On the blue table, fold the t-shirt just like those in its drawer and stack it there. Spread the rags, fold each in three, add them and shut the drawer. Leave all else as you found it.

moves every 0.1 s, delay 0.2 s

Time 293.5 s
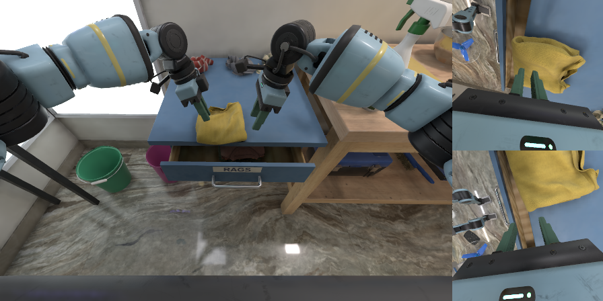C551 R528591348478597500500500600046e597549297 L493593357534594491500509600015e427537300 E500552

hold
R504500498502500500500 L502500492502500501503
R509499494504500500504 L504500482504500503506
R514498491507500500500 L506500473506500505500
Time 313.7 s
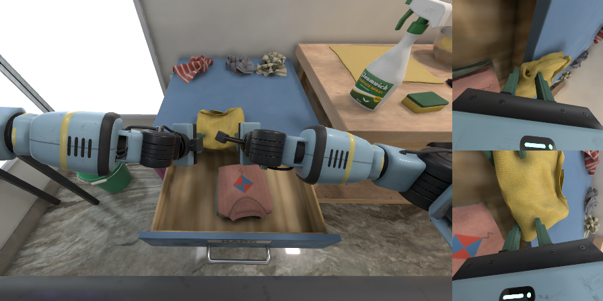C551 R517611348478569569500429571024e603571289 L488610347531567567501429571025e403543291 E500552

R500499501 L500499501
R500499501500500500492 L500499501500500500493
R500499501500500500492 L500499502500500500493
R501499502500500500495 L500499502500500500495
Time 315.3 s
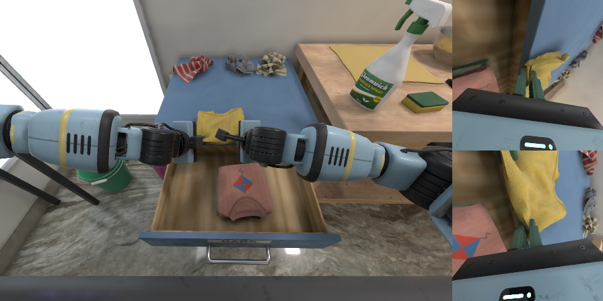C551 R517610348478569569500430571008e603570290 L488609348531568567501430571008e403542291 E500552

R500484496490500500500 L499484497490500500500
R500481496489500500500 L499481497489500500500
R500481496489500500500 L499481497489500500500
R500480497489500500500e497481506 L500479497489500500500
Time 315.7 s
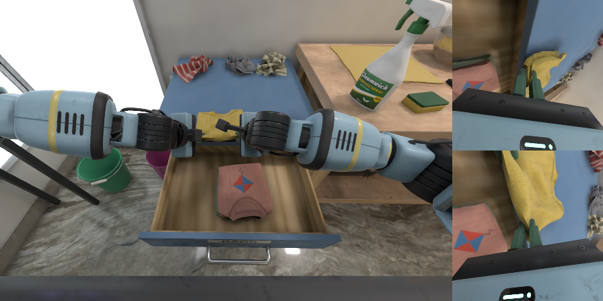C551 R517604347478577560500439579008e602565292 L488603347531575558500439579008e404532291 E500552

R500479498489500500500 L500479497489500501500
R500478497488500500500 L500478497488500501500
R500477497488500500500 L500477497488500500500
R500476497488500500500 L500476498488500500500
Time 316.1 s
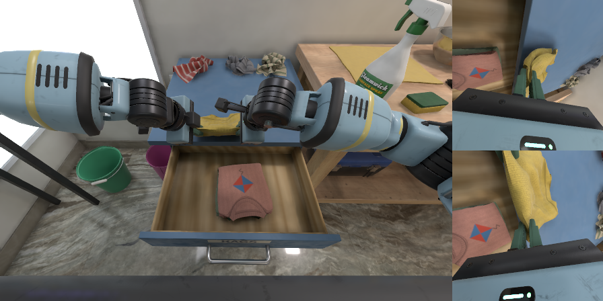C551 R517596346478586546501452588008e601558295 L487595346531584545501453588008e405523290 E500552

R500476497488500500500 L500477497488500500500
R500476497489500500500 L501475497489500500500
R500475497490500500500 L501475497490499500500e504491499
R501473496490499500500 L501473496490499500500e506488499
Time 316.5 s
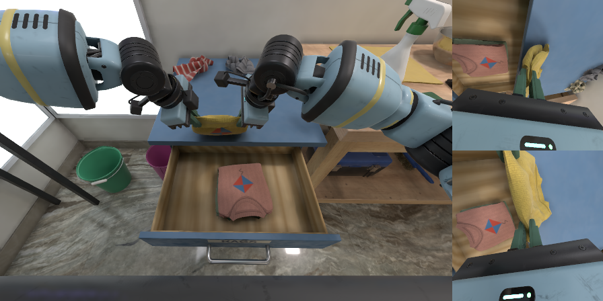C551 R517587345478592533501467594008e598553296 L488586345531590532501467594007e406520290 E500552

R501471495490499500500 L501472495490500500500
R502472494491499500500 L502473494491500500500
R502478493492499500500 L503478492491499500500
R503484493493499500500 L504484491493499500500
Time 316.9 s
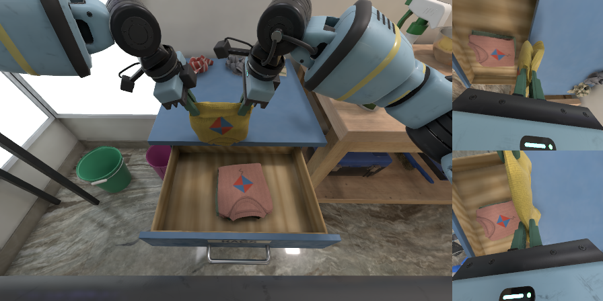C551 R517575343477596519500481598008e594546298 L488574343531593518500481598007e408516289 E500552

R505491491493499499500 L504491490494499500500
R507496487495499500500 L506495486495499500500
R509498482496499500500 L509497481496499500500e502493498
R512498477497499500500 L512498475497499500500e501492497
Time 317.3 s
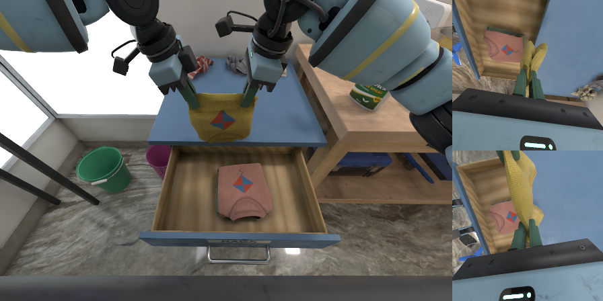C551 R519568339478597507498492600008e594542299 L490567339531595508498492600007e410513290 E500552

R513498473497499500500 L513499472497499500500e501492497
R514499472496499500500 L514498471496499500500
R513499472496499500500 L513499471496499500500
R512500474497499499500 L512500472497499500500
